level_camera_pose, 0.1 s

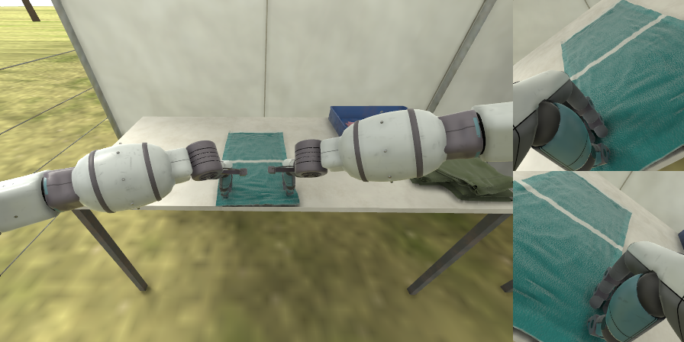R 117 532 550, 0 100 0, 0 0 100, 11, tips 21 43 153, 30 74 154, 6 74 154. L -111 532 540, 0 100 0, 0 0 -100, 11, tips 21 -43 153, 30 -74 155, 6 -74 155. Base. Head 0 39. Camera 555, 0 63 78, 100 0 0
R529633387500600500500500600011t500500500i500500500m500500500 L472633385500600500500500400011t500500500i500500500m500500500 B500500500 E500500

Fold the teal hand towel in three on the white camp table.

R529634385500600500500500600012t500498500 L472633383500600500500500400013t500501500i500500499m500500499
